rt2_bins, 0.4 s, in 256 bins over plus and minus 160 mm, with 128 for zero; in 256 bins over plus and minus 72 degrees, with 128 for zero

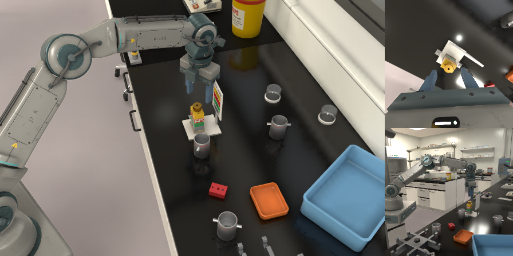R 706 -1 151, 0 2 -100, 20 -98 -2, 60. Camera 95 -659 937, 46 52 -72, 74 -67 -1

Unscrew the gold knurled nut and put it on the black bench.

0 124 127 101 128 128 95 159
